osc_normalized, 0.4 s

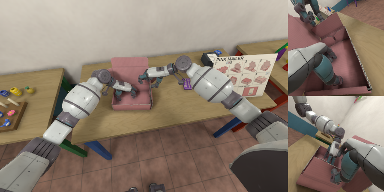R 617 -112 936, 11 40 -91, 21 89 41, 35, tips 23 20 140, 23 96 142, 8 55 93. L 636 30 802, 0 0 -100, -12 99 0, 75, tips 22 -11 153, 30 -110 154, 6 -103 154. Base. Head -9 54. Camera 106 -12 1532, 58 -9 -81, -16 -99 0

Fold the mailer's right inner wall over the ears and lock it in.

[-0.056, -0.389, 0.089, -0.232, 0.053, 0.004, 0.43, -0.007, 0.001, 0.000, 0.000, 0.000, 0.000, 0.000, 0.000, 0.000, 0.000, 0.000, 0.000, 0.000, 0.000, 0.000, -0.01, 0.000, 0.007, 0.003, 0.000, 0.000, 0.000, 0.000, 0.000, 0.000, 0.000, 0.000, 0.000, 0.000, 0.000]
